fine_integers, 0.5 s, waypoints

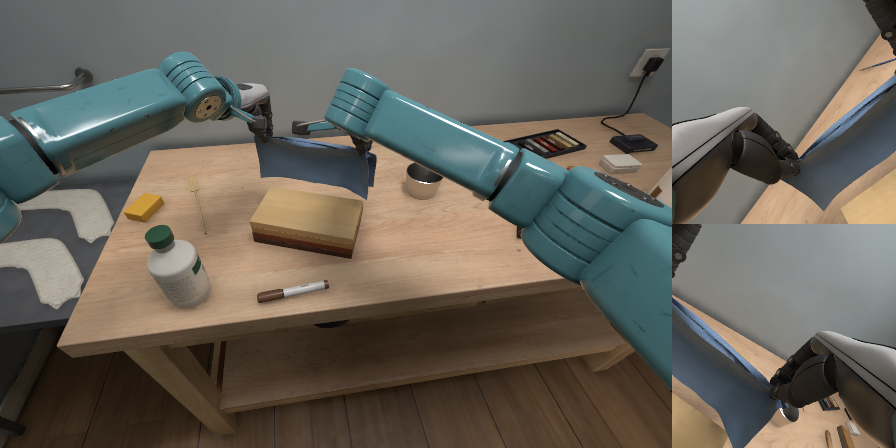R 682 -52 201, 32 -8 -94, 92 -22 33, 0, tips 14 35 125, 21 47 124, 5 46 125. L 729 144 202, 32 -7 -94, -92 22 -33, 0, tips 16 -34 125, 22 -48 125, 4 -46 125. Base. Head 0 45. Camera 136 0 526, 71 0 -71, 0 -100 0
68214,-5190,20082,22513,17672,2967,0,1376,3526,12506,2137,4653,12441,462,4599,12499,72852,14376,20201,-17973,22819,-3865,0,1583,-3415,12525,2199,-4753,12479,436,-4585,12474,0,0,0,-3,7826

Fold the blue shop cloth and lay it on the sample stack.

67128,-5046,16931,22512,17669,2963,0,1891,6944,10939,1809,2831,11462,478,3594,11901,71913,14464,17063,-18026,22877,-3794,0,1887,-6815,10952,1760,-2698,11392,494,-3596,11953,4,7,1,3,7825
